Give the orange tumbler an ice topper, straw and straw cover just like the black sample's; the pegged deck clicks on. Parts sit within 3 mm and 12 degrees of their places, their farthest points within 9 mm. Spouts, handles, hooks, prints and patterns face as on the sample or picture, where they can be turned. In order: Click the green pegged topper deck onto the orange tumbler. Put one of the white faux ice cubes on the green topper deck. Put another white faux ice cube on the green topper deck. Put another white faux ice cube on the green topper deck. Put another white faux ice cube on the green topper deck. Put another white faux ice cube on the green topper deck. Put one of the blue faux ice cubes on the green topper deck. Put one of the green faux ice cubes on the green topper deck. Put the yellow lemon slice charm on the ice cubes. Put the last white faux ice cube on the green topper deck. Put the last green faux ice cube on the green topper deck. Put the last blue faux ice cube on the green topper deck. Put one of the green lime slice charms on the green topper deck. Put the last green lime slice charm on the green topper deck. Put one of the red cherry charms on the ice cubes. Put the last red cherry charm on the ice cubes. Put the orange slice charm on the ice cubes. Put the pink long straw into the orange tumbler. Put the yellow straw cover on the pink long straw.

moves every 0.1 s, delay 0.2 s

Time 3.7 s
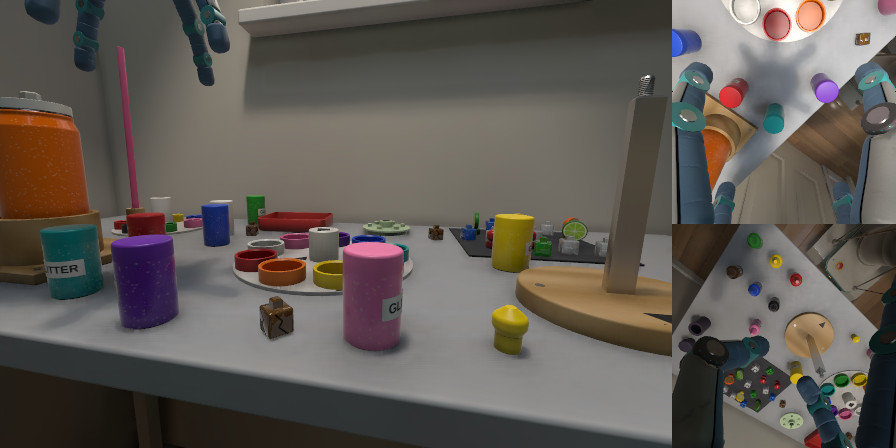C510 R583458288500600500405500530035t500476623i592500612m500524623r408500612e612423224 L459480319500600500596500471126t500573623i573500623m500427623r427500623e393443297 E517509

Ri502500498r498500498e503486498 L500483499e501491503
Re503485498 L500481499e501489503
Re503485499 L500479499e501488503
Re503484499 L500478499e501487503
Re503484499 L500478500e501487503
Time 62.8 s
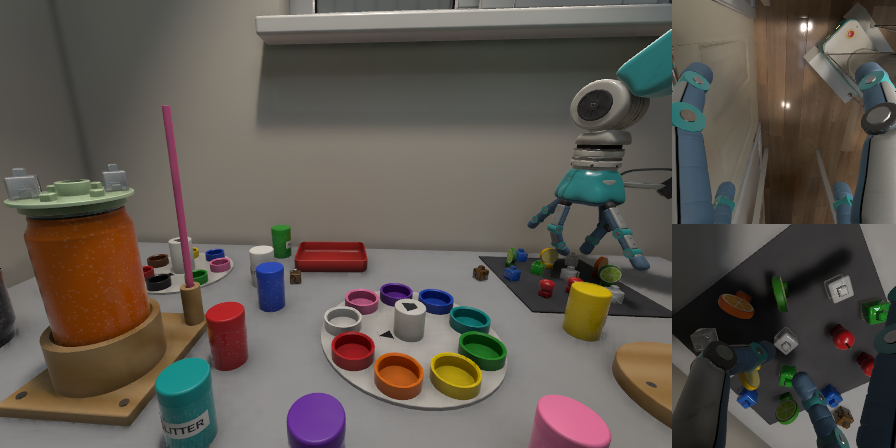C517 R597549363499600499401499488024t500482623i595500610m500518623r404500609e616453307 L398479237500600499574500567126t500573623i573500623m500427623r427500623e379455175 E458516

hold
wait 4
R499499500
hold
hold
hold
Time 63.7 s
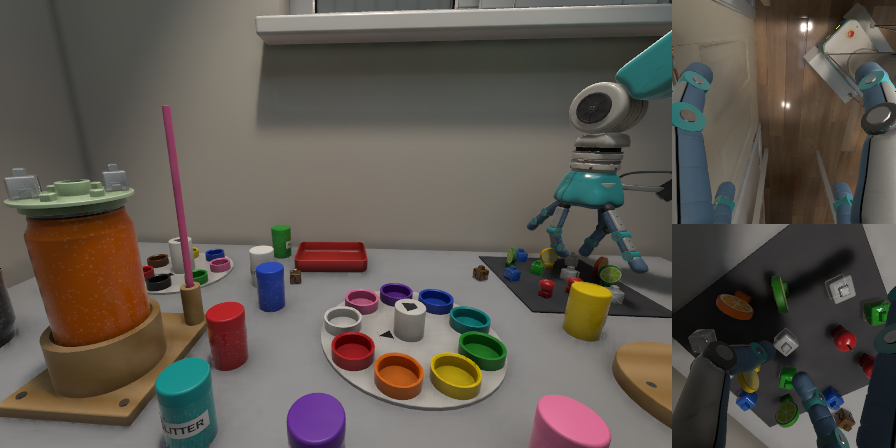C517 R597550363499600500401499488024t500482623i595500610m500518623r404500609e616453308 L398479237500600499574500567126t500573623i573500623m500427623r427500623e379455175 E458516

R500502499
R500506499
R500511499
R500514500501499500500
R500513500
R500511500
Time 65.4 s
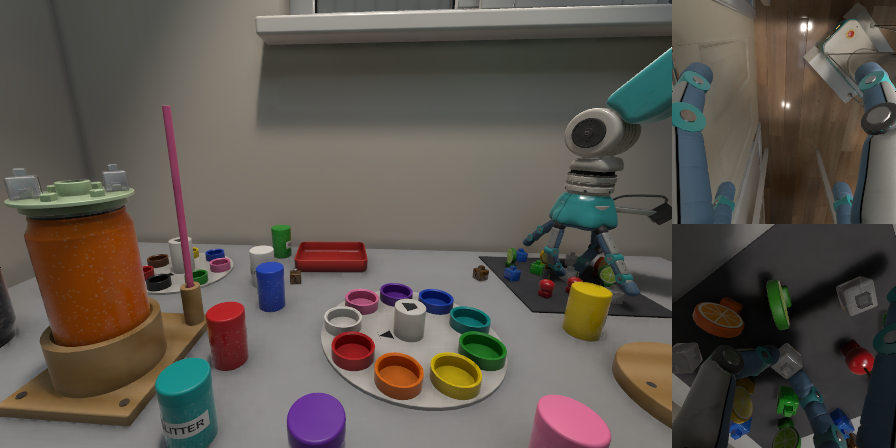C517 R597558363499600500401499487014t500486623i594500611m500514623r404500609e615457311 L398479237500600499574500567126t500573623i573500623m500427623r427500623e379455175 E458516

Rt500520487i495500504m500473480r505500504
Ri496500503r505500504
Ri497500502m500472480r506500504
Rr506500504
Rr506500503
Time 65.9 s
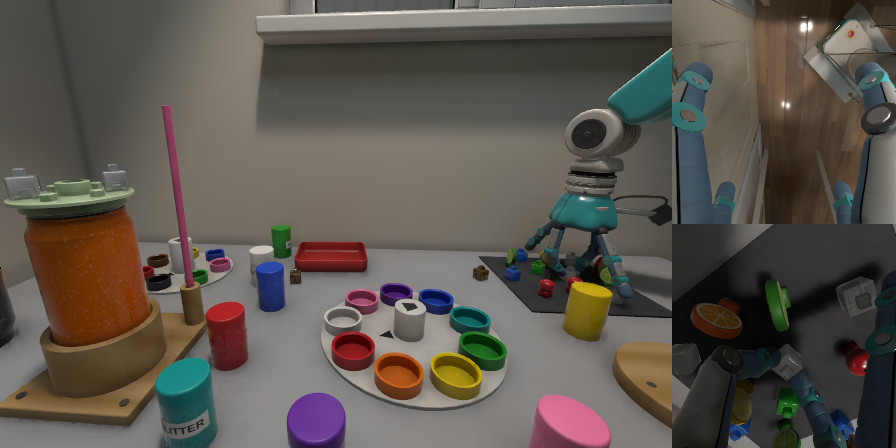C517 R597559363499600500401499487012t500488622i587500616m500513622r411500614e615457311 L398479237500600499574500567126t500573623i573500623m500427623r427500623e379455175 E458516

R500496500i498500501r506500503
R500492500r506500503
R499485499i497500502r505500503
R495477497
R487471494i497500501r503500502
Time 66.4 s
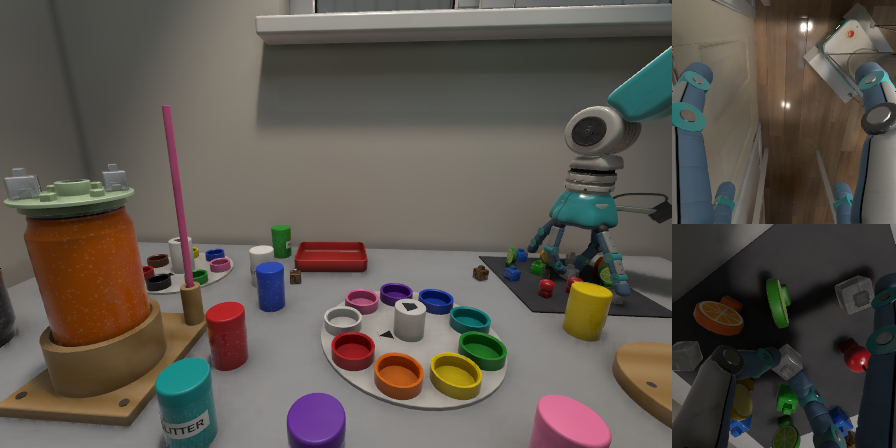C517 R597557363499600500401499487012t500488622i584500618m500513622r420500619e615456311 L398479237500600499574500567126t500573623i573500623m500427623r427500623e379455175 E458516

R478468491500500499500i499500500
R470468487
R463470485i497500501r501500500
R459470483
R458471482i495500502
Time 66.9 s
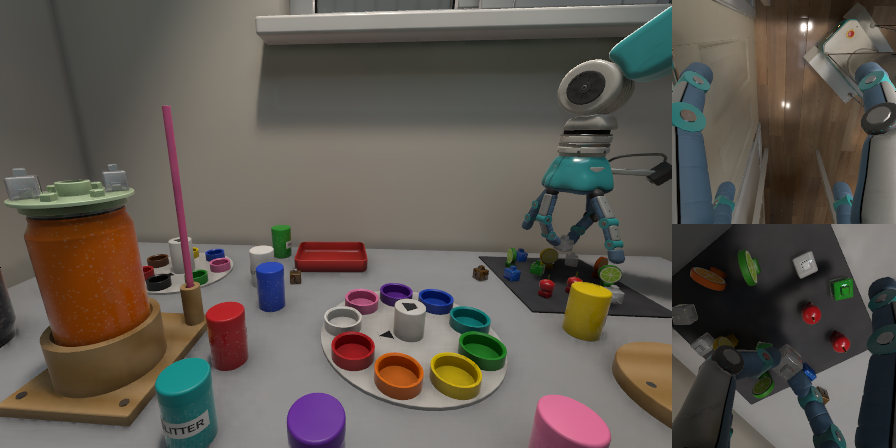C517 R587542359500600500401500487012t500488622i581500619m500513622r424500622e616450305 L398479237500600499574500567126t500573623i573500623m500427623r427500623e379455175 E458516

R457471483
R458471483
R458471483
R458471483
R458471483
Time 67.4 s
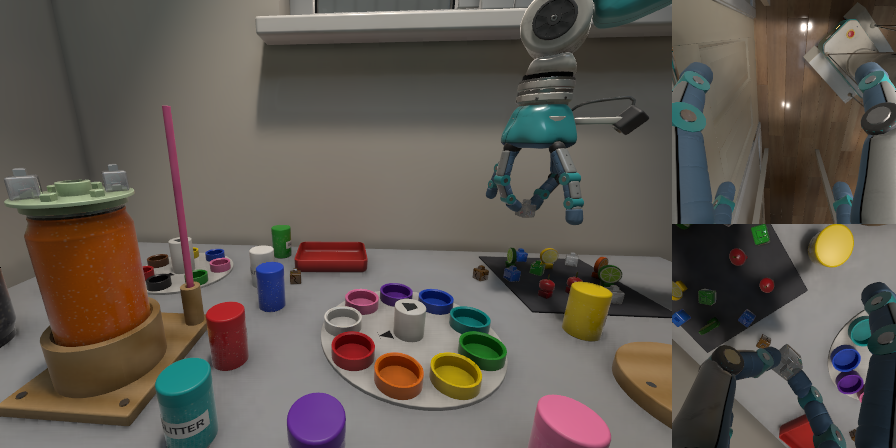C517 R563526350500600500401500487012t500488622i576500621m500513622r425500622e616449305 L398479237500600499574500567126t500573623i573500623m500427623r427500623e379455175 E458516

R458471483
R458471483
R458472483
R458471483e466516535
R457471482e459510533
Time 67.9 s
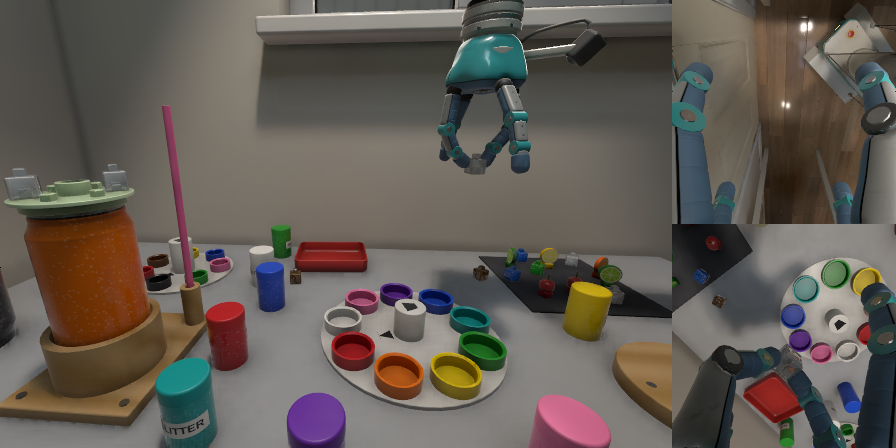C517 R540511341500600500401500486012t500488622i576500621m500513622r425500622e609457318 L398479237500600499574500567126t500573623i573500623m500427623r427500623e379455175 E458516

R457471482
R458471483
R458471483e450494519
R458471482500500501500e452482510
R458470482e456472502
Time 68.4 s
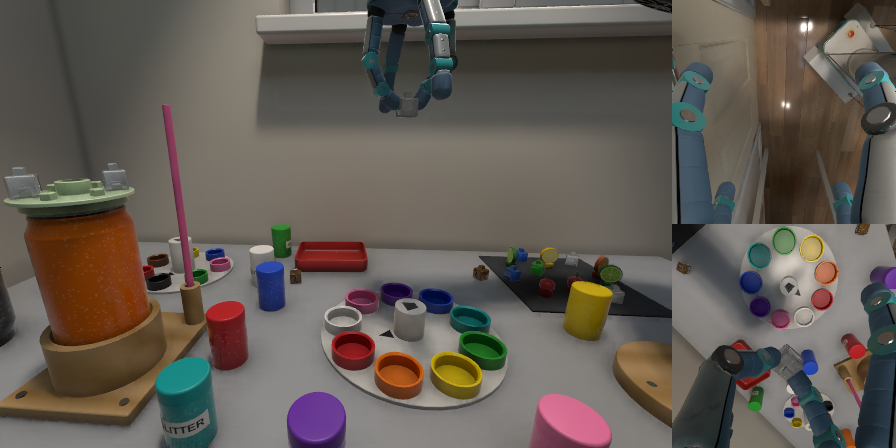C517 R516495331501600500401500486012t500488622i576500621m500513622r425500622e585462336 L398478237500600499574500567126t500573623i573500623m500427623r427500623e379455175 E458516

R458470482e457467496
R458475483e458471493
R458482486e458480493
R458494490e460486493
R457508494e462494494
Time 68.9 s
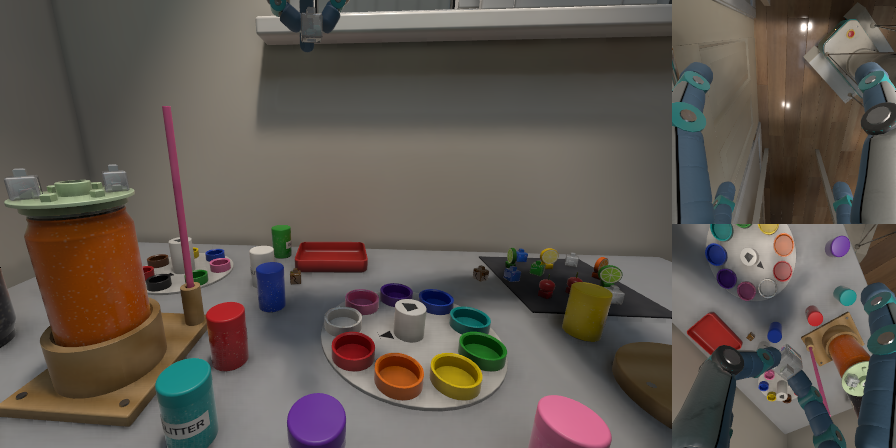C517 R492480322500600500401500486012t500488622i576500621m500513622r425500622e560448337 L398479237500600499574500567126t500573623i573500623m500427623r427500623e379455175 E458516

R458519497e463504496
R458526500e462511497
R458530501e462515497
R457531501e463517495
R458531501e463517492
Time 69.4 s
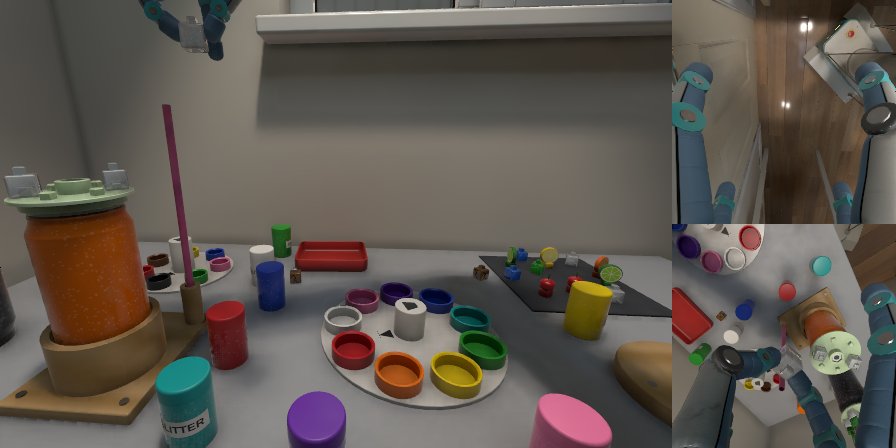C517 R468486319500600500401500486012t500488622i576500621m500513622r425500622e538447334 L398478237500600499574500567126t500573623i573500623m500427623r427500623e379455175 E458516

R461531500500499500500e465517490
R468528500
R477525500
R487519500
R495511500
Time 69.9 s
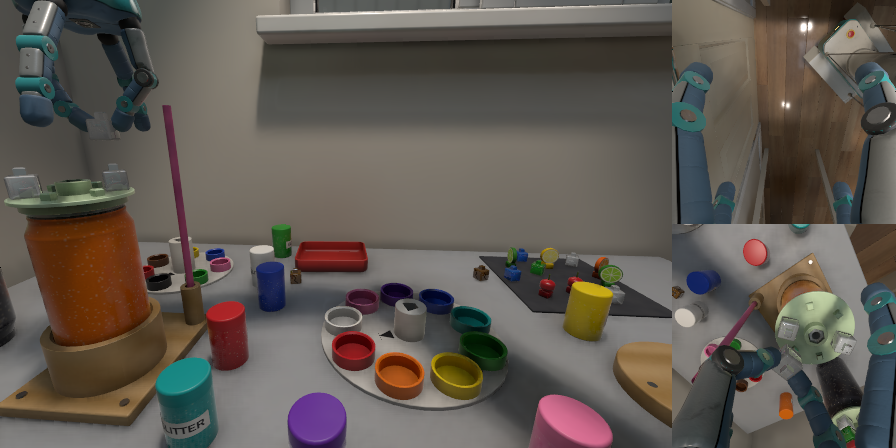C517 R446504320501600499401501485012t500488622i576500621m500513622r425500622e518456329 L398479237500600499574500567126t500573623i573500623m500427623r427500623e379455175 E458516

R499505499
hold
R501499499
hold
hold
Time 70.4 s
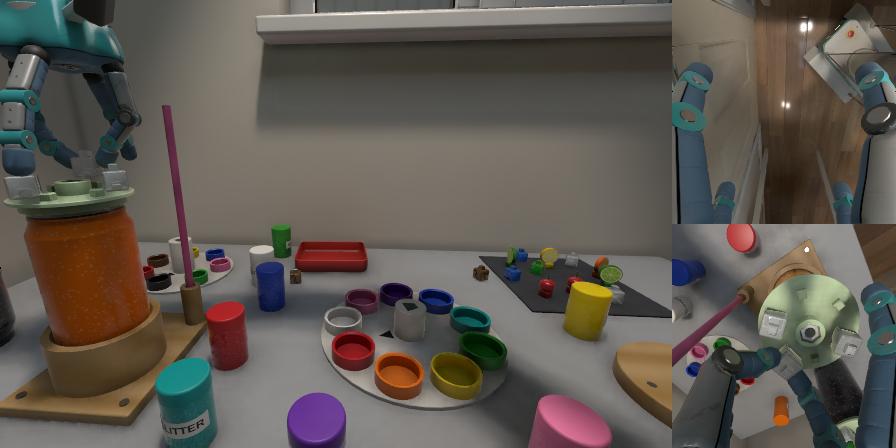C517 R443511320501600499401500485012t500488622i576500621m500513622r425500622e514460328 L398479237500600499574500567126t500573623i573500623m500427623r427500623e379455175 E458516

hold
hold
R501498499
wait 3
R502500501500500501500
R502502502500501501500
R501504501
R501504500
R501504499
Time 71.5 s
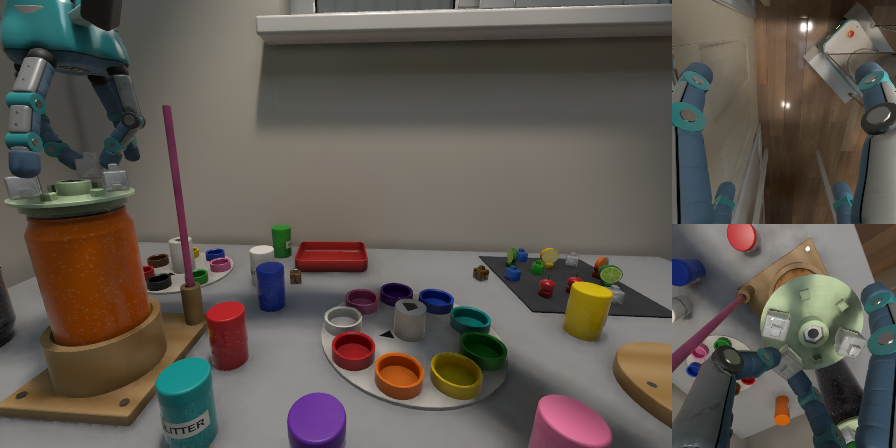C517 R443511320499600499401499486012t500488622i576500621m500513622r425500622e515460329 L398479237500600499574500567126t500573623i573500623m500427623r427500623e379455175 E458516

R501504499
R501506499
R500508499
R501509499
R501509499
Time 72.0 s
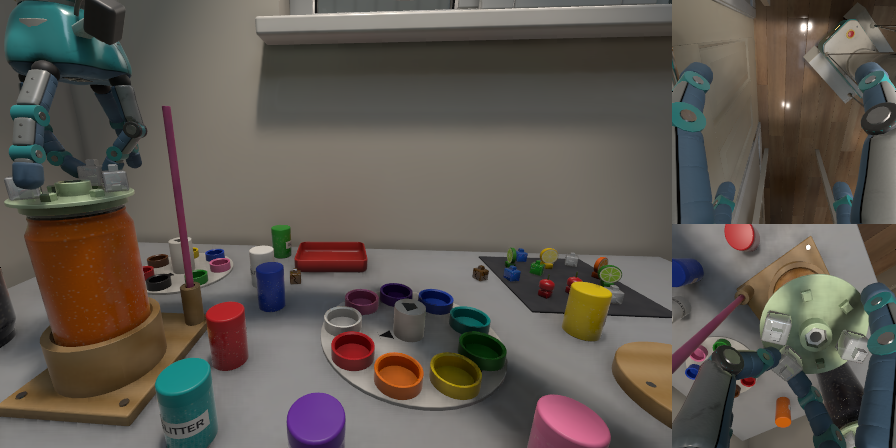C517 R443513321499600499401499486012t500488622i576500621m500513622r425500622e515462330 L398479237500600499574500567126t500573623i573500623m500427623r427500623e379456175 E458516

R501511499
R501513499
R500499500
hold
R500501500500500500500
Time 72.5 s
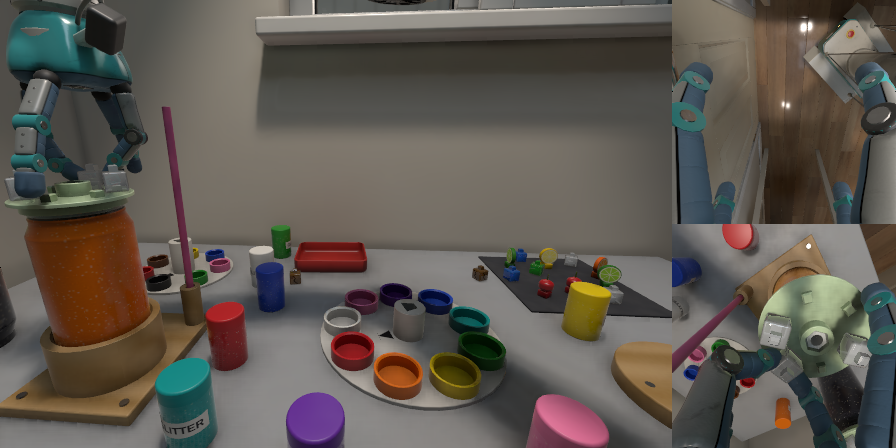C517 R443515321499600500401499486011t500488622i576500621m500513621r425500622e515462330 L398479237500600500574500567126t500573623i573500623m500427623r427500623e379456176 E458516

hold
R501500499
hold
R501500499t500510495m500485492
R501499499t500501500m500499500
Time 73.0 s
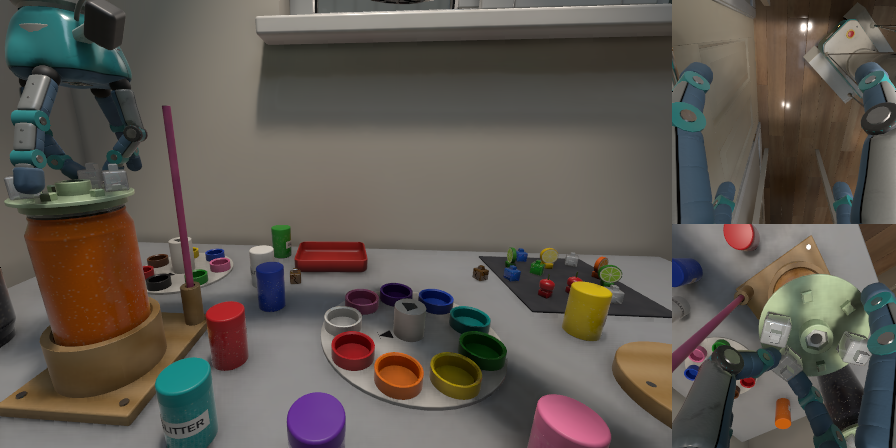C517 R443514321499600499401499486012t500488622i576500621m500513622r425500622e515462330 L398479237500600499574500567126t500573623i573500623m500427623r427500623e379455175 E458516

Rt500498500m500501500
Rt500497500m500502500
hold
hold
hold
R501494499
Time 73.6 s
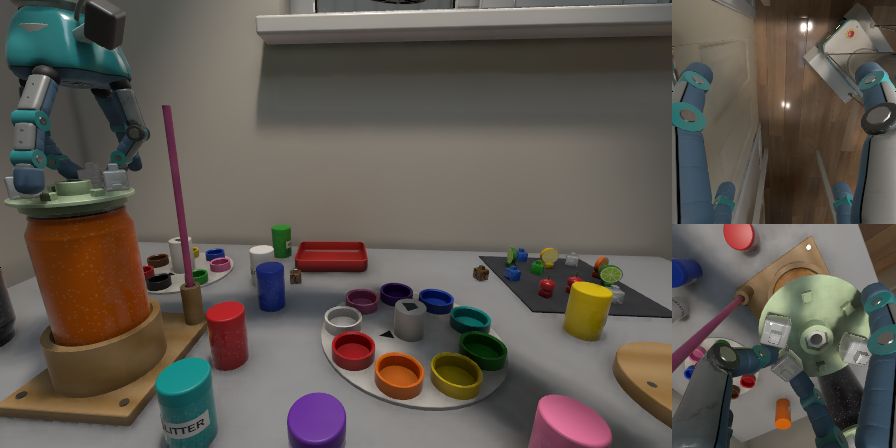C517 R443514321499600499401499486018t500484622i576500621m500516622r425500622e515462330 L398479237500600499574500567126t500573623i573500623m500427623r427500623e379455175 E458516

R501488499
R501477499
R502468499i504500498r496500498
R506463500501501500500t500498500i510500495m500501500r488500494
R513463501501502500500i512500493m500502501r486500492
R525471504501503500500t500498501i514500491r487500492e522482506
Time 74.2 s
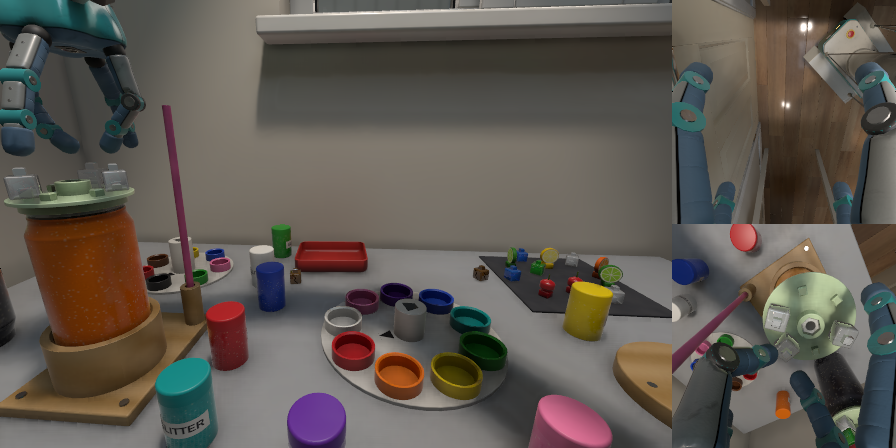C517 R443505320499600499401499486018t500484622i576500621m500516622r424500622e516458328 L398479237500600499574500567126t500573623i573500623m500427623r427500623e379455175 E458516

R537481505501503500500i511500492m500502501r490500492
R546490507502503500500i508500494r492500494
R552497507502503500500t500499500i505500496
R554499508501503500500
R554499508501503500500r499500499
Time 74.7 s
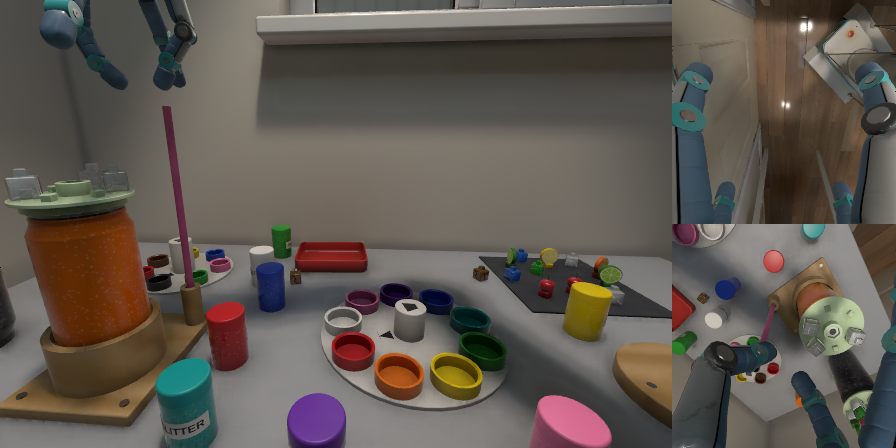C517 R459493323499600502400499491023t500482623i593500611m500518623r407500611e530451333 L398479237500600499574500567126t500573623i573500623m500427623r427500623e379456175 E458516

R554499508501503500500e553498505
R554499507501503499500
R554499507502503499500
R554499508502503499500r498500498
R554499508501503500500
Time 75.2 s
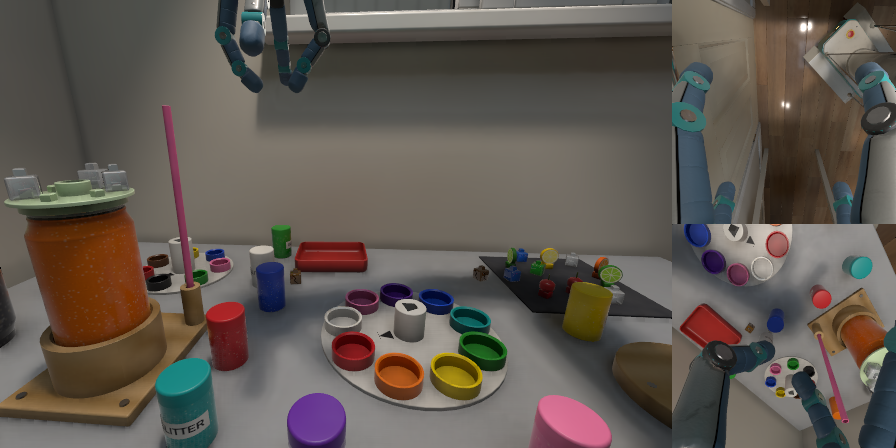C517 R488493328499600505400499497024t500481623i596500609m500518623r405500610e560450338 L398479237500600499574500567126t500573623i573500623m500427623r427500623e379456175 E458516

R553500508501503500500
R551505507501503499500
R550511507501503499500
R548517507501503499500
R546523507502504500500
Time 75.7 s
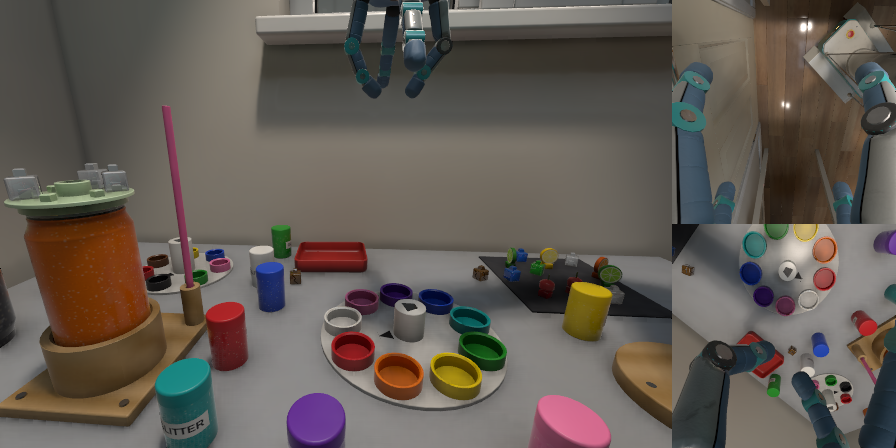C517 R517494332500600508400499503024t500481623i596500609m500518623r405500610e589453331 L398479237500600499574500567126t500573623i573500623m500427623r427500623e379456175 E458516

R545527507502503500500
R545528506501503499500
R545529506501503499500
R544529507502503500500e528503462
R544528507502503500500
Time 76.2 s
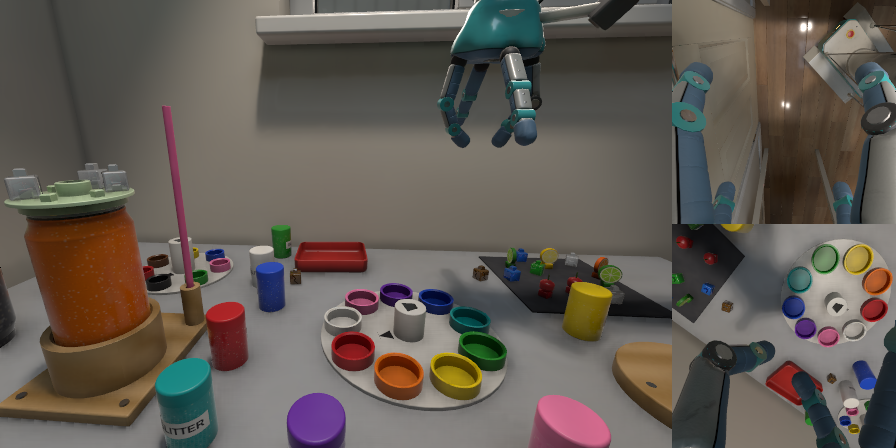C517 R543507337501599511400500509024t500481623i596500609m500518623r405500610e613456313 L398479237500600499574500567126t500573623i573500623m500427623r427500623e379456175 E458516

R544528506501503500500
R544529506501503499500
R544528507502503499500
R544528507502503500500e508499476
R544529507501503500500e506500481
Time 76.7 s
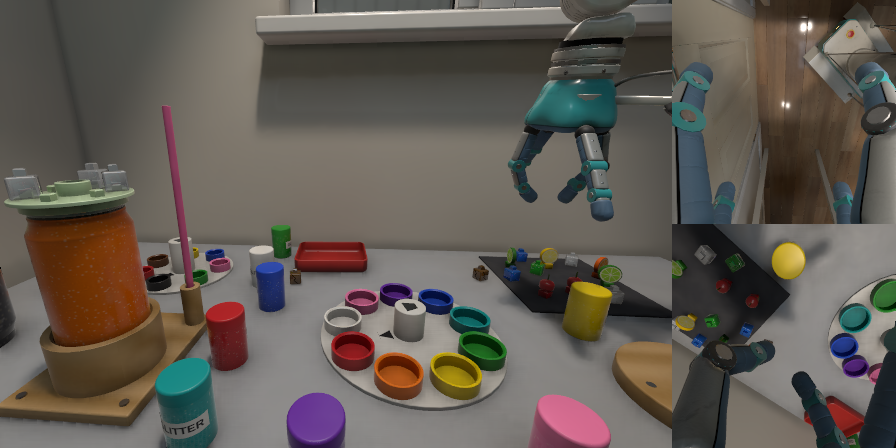C517 R568524340502599513401500515024t500481623i596500609m500518623r405500610e625455293 L398479237500600499574500567126t500573623i573500623m500427623r427500623e379456175 E458516

R544529507501503499500e503499487
R542528506502503499500e502500491
R535526505502503500500
R526523504501502500500
R516517502
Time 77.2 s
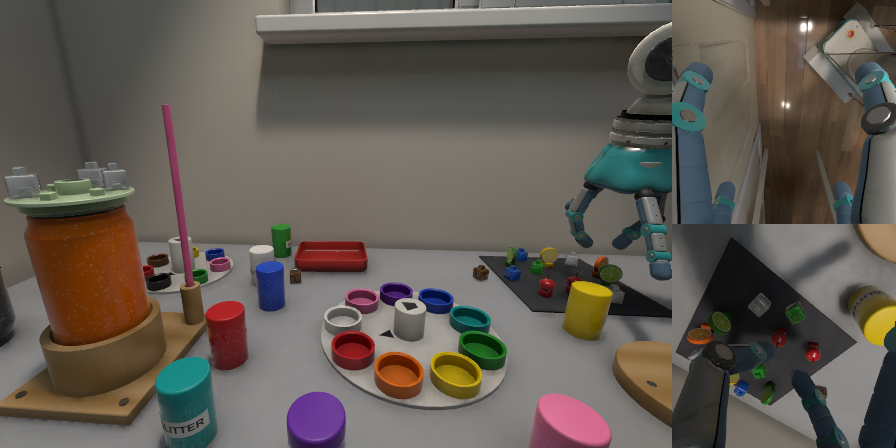C517 R592541344503599516402500520024t500481623i596500609m500518623r405500610e628455283 L398478237500600499574500567126t500573623i573500623m500427623r427500623e379455175 E458516

R507511501
R502505500
hold
hold
hold
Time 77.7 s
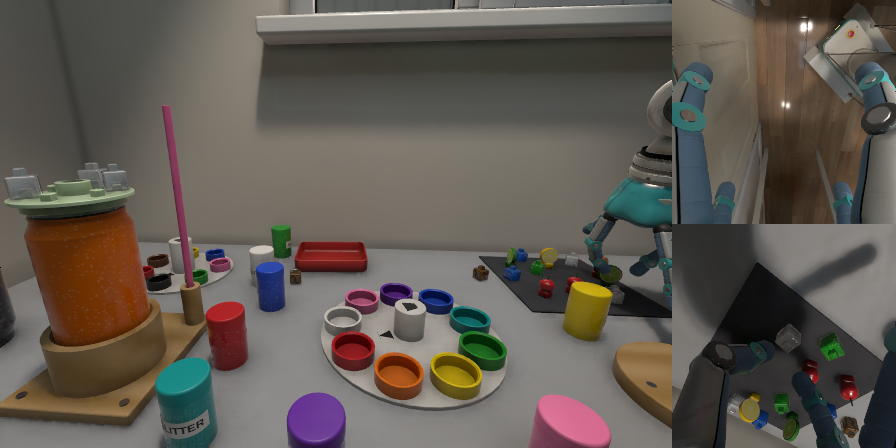C517 R600550346503599517402500522024t500481623i596500609m500518623r405500610e628455285 L398479237500600499574500567126t500573623i573500623m500427623r427500623e379455175 E458516

hold
hold
R500499500
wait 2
R500502500
R499506500
R499511500500501500500
R500514500
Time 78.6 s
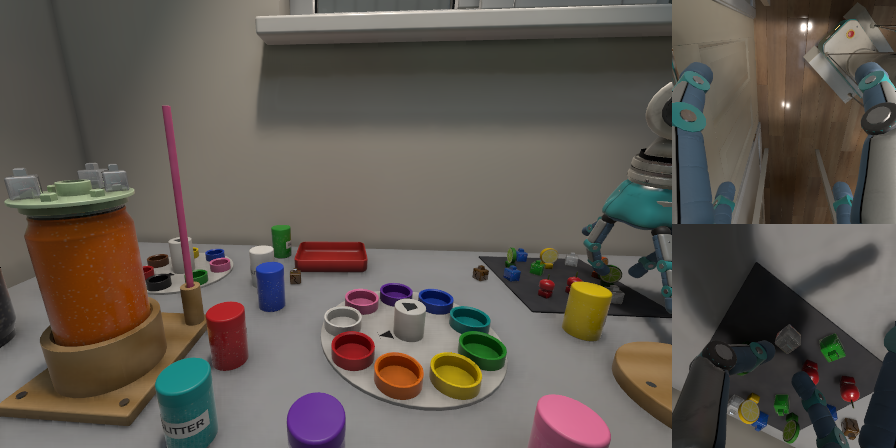C517 R600551346504599517402500522024t500481623i596500609m500518623r405500610e627455286 L398479237500600499574500567126t500573623i573500623m500427623r427500623e379455175 E458516

R500514499
R499511499
R500506499
hold
hold
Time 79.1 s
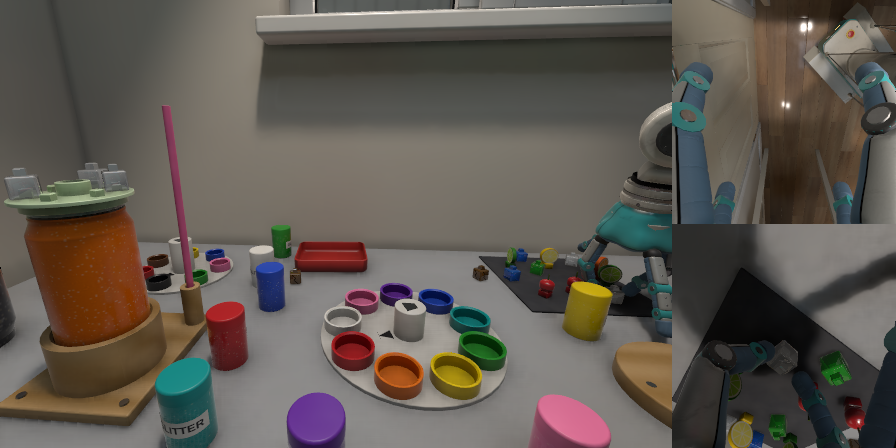C517 R599558346504599517403500523024t500481623i596500609m500518623r405500610e626456291 L398479237500600499574500567126t500573623i573500623m500427623r427500623e379455175 E458516

Rt500504500m500496500r498500498
R500499500t500505500m500495500
Rt500505500m500495500
Rt500502499m500496498
Rt500509495i498500502m500486492r500500499
Rt500517490i495500504m500476484r502500502
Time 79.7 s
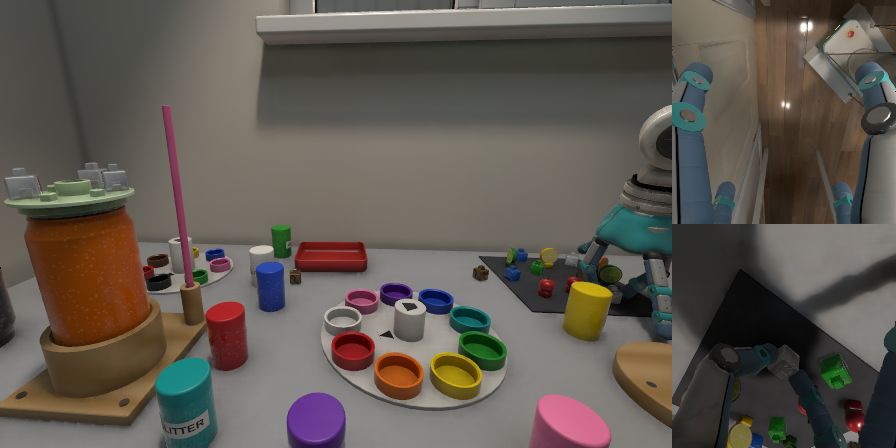C517 R599558346504599517403500523016t500485623i596500609m500515624r406500610e626456291 L398479237500600499574500567126t500573623i573500623m500427623r427500623e379455175 E458516

Rt500521487m500472480r505500504
Ri495500504r505500504
R500500500i495500504r505500504
Ri495500504r504500503
Ri494500504r503500502
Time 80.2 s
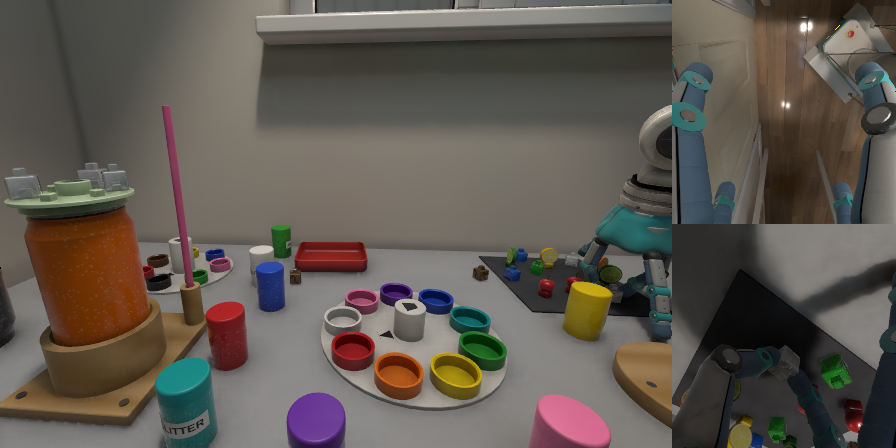C517 R599558346504599517403500523012t500487622i591500613m500513622r410500614e626456291 L398479237500600499574500567126t500573623i573500623m500427623r427500623e379455175 E458516

Ri494500504r502500502
Ri494500504
R501498499i494500503
R501494499
R500489499e504501491
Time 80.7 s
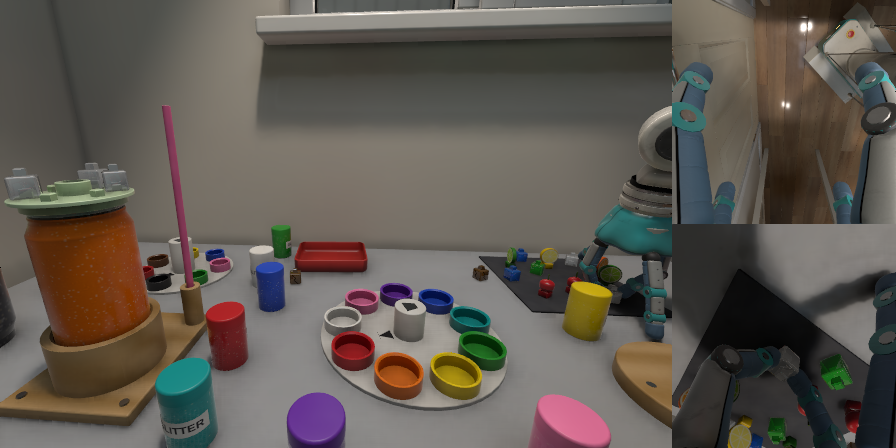C517 R599558346504599517403500523012t500487622i584500618m500513622r415500617e626456292 L398479237500600499574500567126t500573623i573500623m500427623r427500623e379455175 E458516

R496481499501499500500i497500501r499500499e505500486
R492473499500498500500i496500502e504498485
R483467498500495500500e502497488
R474465498500493500500e502498492
R466465497500491500500e500500499
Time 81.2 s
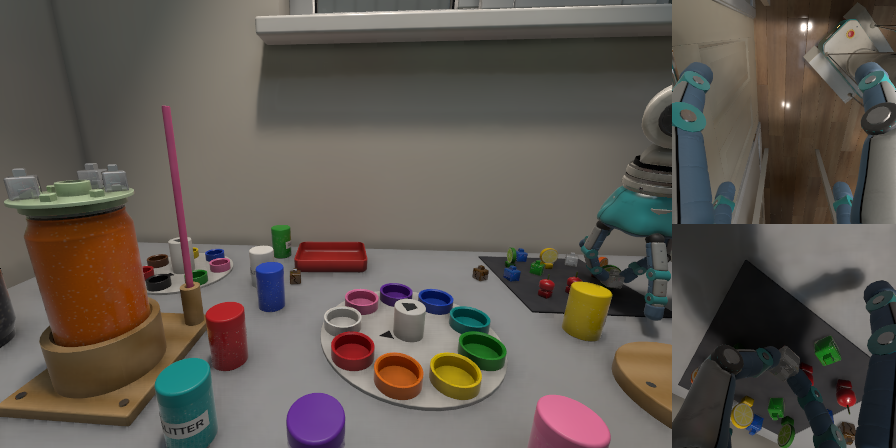C517 R598550345504598517402500521012t500487622i577500621m500513622r418500619e627456286 L398479237500600499574500567126t500573623i573500623m500427623r427500623e379456175 E458516

R461465497500489500500e499501505
R458465497500488500500e497502511
R458466497500488500500e496502516
R458466496500488500500e494503520
R458466497500488500500
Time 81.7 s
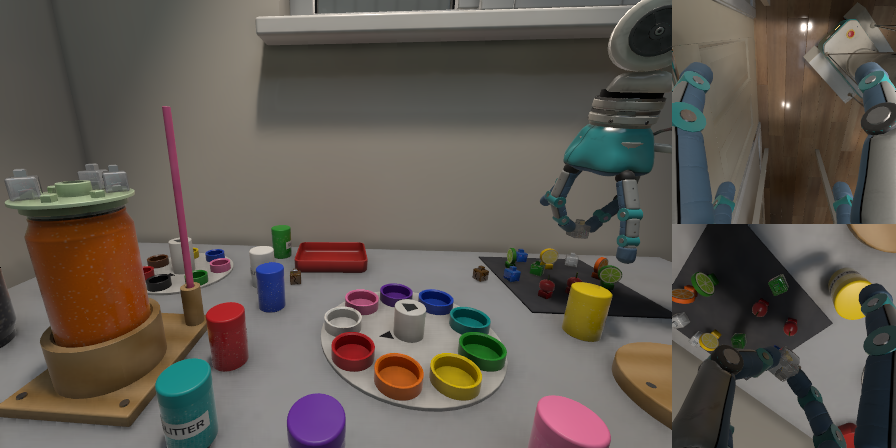C517 R579531344501598518400500503012t500487622i575500622m500513622r419500620e627455286 L398479237500600499574500567126t500573623i573500623m500427623r427500623e379456175 E458516

R458466497500488500500
R459465497500488501500
R459465497500488501500
R459466497500489500500
R458466497500489500500
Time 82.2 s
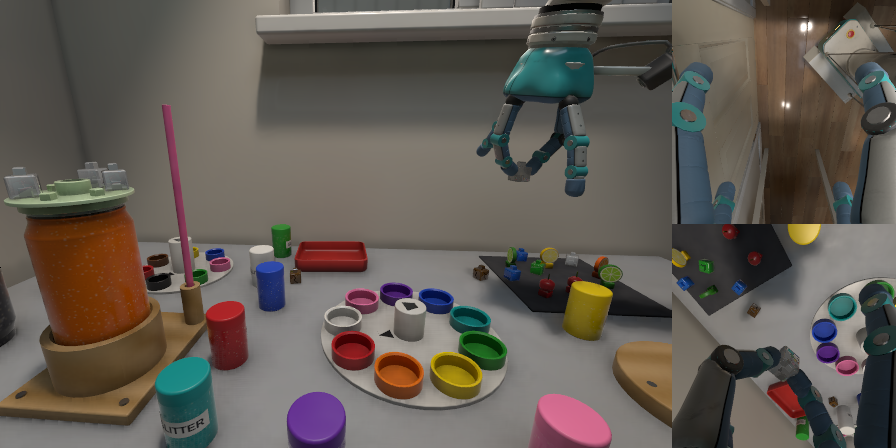C517 R555513342496598517402500480012t500487622i575500622m500513622r419500620e622456300 L398478237500600499574500567126t500573623i573500623m500427623r427500623e379455175 E458516

R458466496500488500500
R458467496500488500500
R457469495500488500500
R455476494500488500500e459490527
R454483492500488501500e458491523
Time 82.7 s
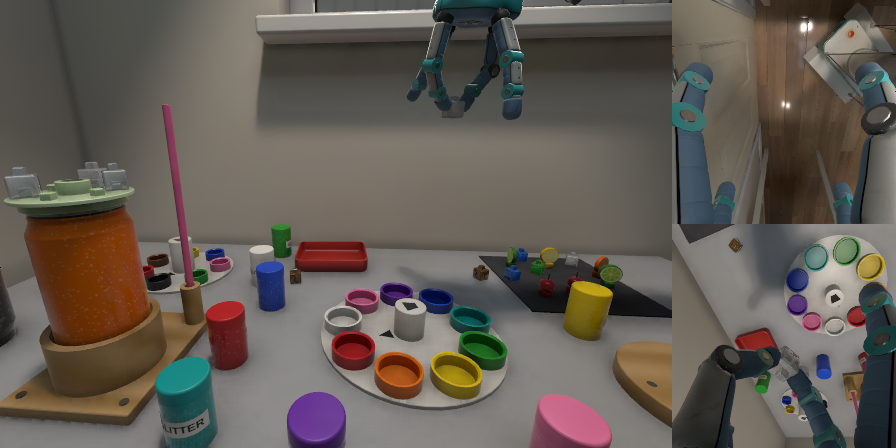C517 R531494341493598516409500458012t500487622i575500622m500513622r419500620e606454320 L398478237500600499574500567126t500573623i573500623m500427623r427500623e379455175 E458516

R452490490500488501500e455493521
R450496489500489500500
R448498488500489500500
R448499487500488501500
R449499487500488501500
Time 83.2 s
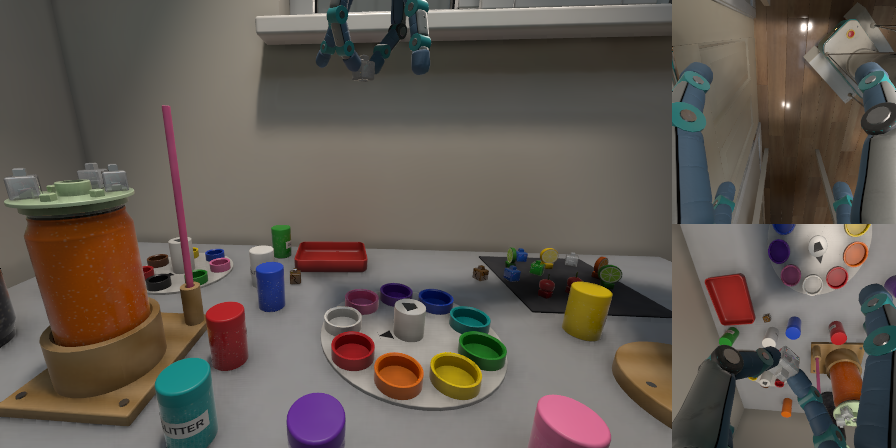C517 R505487336490599514421500439012t500487622i575500622m500513622r419500620e581450333 L398479237500600499574500567126t500573623i573500623m500427623r427500623e379455175 E458516

R450499487500488500500
R451503484500488500500e452498500
R454509482500488501500t500520486m500473482
R459516478500488501500
R464523475500488501500
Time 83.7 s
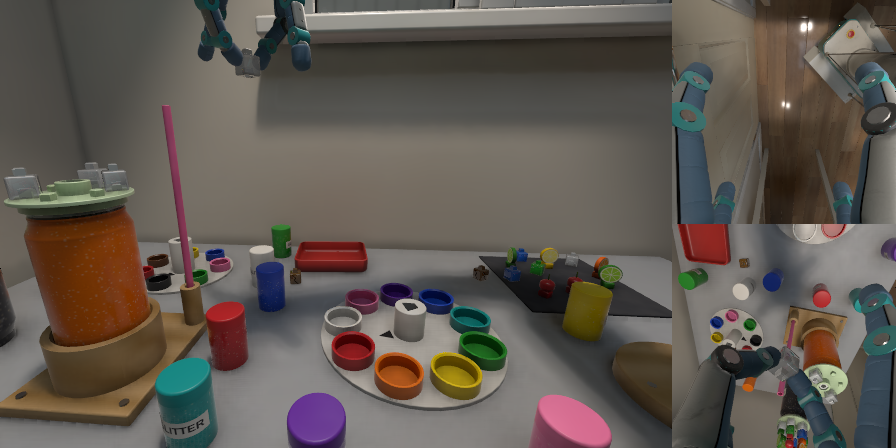C517 R476488329487599510437500422012t500487622i575500622m500513622r419500620e553450337 L398479237500600499574500567126t500573623i573500623m500427623r427500623e379455175 E458516

R467527473500489500500
R470529473500489500500t500518488m500472480
R476527478500491501500
R484525484500494501500e483510497
R491519490501496500500
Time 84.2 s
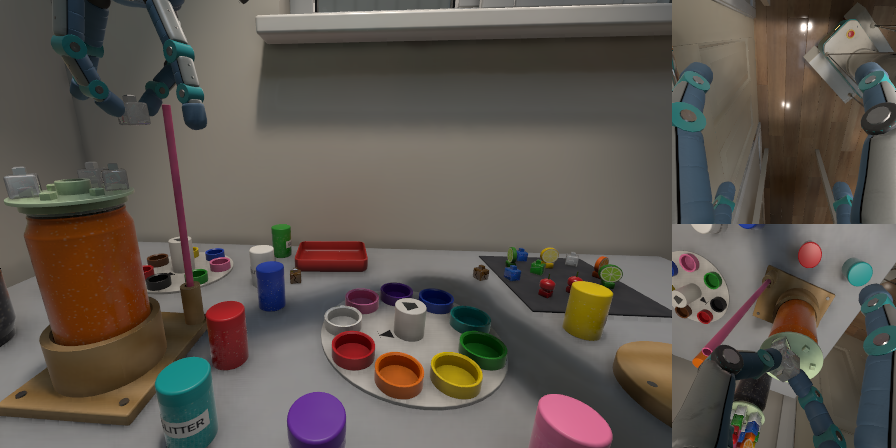C517 R456501315485599507456500410012t500489621i575500622m500514623r419500620e532456335 L398478237500600499574500567126t500573623i573500623m500427623r427500623e379455175 E458516

R497512495
R500506498
R501501499499500501500
hold
hold
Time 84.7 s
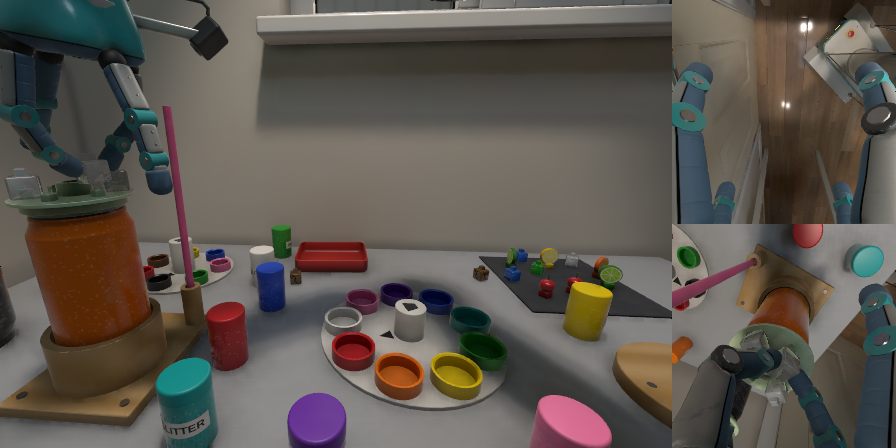C517 R451511310484599507462500408012t500488621i575500622m500514623r419500620e526460334 L398479237500600499574500567126t500573623i573500623m500427623r427500623e379455175 E458516

hold
hold
R501498500
Rm500471479
hold
R501498499
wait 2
R502500499497499500500
R503502498495498501500
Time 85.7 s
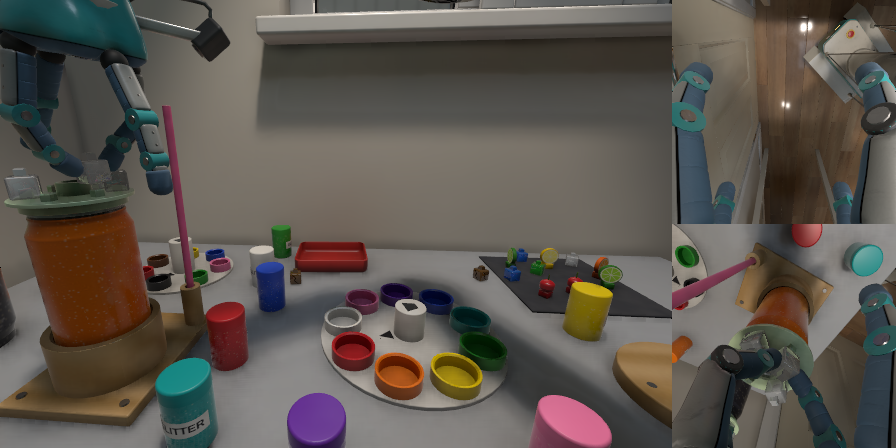C517 R451511310484598506462499408012t500488621i575500622m500514623r419500620e527460335 L398479237500600499574500567126t500573623i573500623m500427623r427500623e379455175 E458516

R502503499496498501500
R501504499
R501504499
R501504499
R501506499t500517489
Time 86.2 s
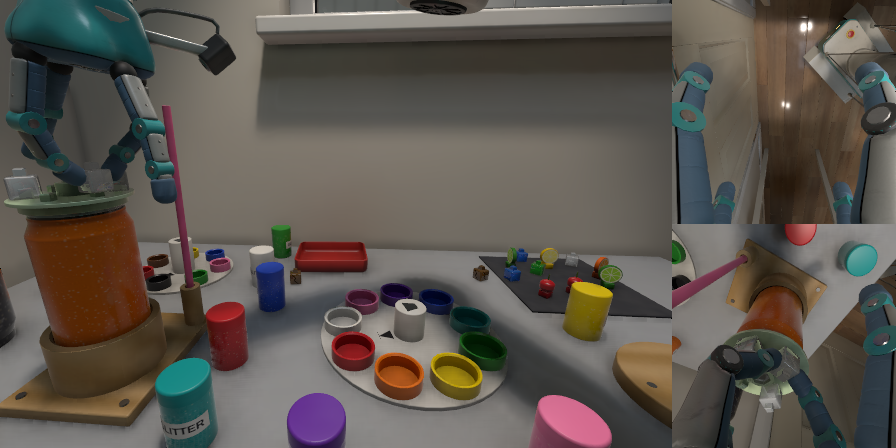C517 R451513310483598500464494407012t500488621i575500622m500513622r419500620e528462336 L398479237500600499574500567126t500573623i573500623m500427623r427500623e379456175 E458516

R500508499
R501509499
R501509500
R501511500
R501513500
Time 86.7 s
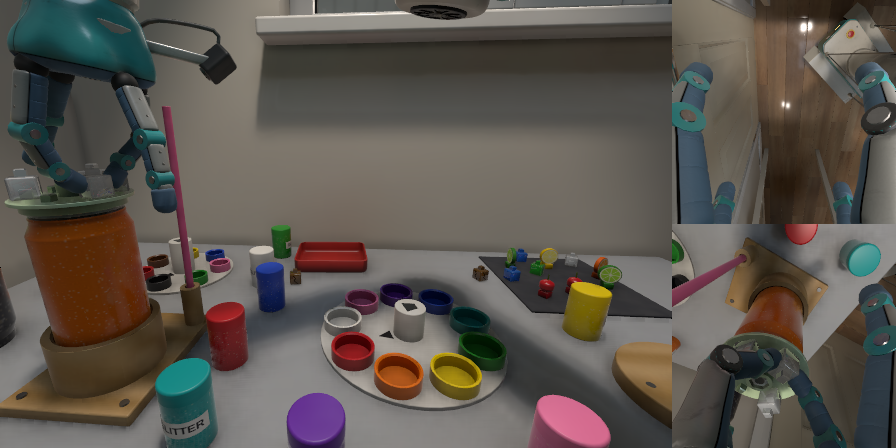C517 R451514310482598500464494407011t500488621i575500622m500513622r419500620e528463336 L398479237500600499574500567126t500573623i573500623m500427623r427500623e379456175 E458516

R500499500500500500500
R500498500500500499500
hold
hold
hold
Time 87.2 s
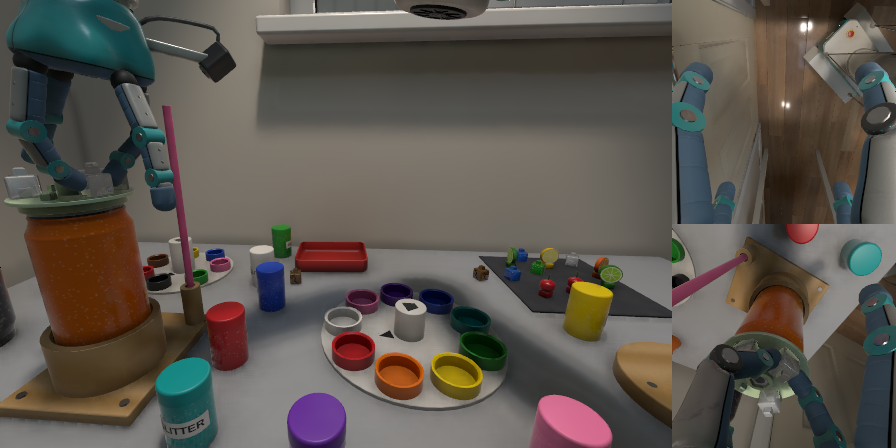C517 R451514310482598501464494407012t500488621i575500622m500513622r419500620e528463336 L398479237500600499574500567126t500573623i573500623m500427623r427500623e379456175 E458516

hold
R501500500t500513493m500480488r498500499
R501499500t500503499m500495498r499500500
R501499500t500499500m500501500
Rt500498500m500502500
hold
Rr501500501
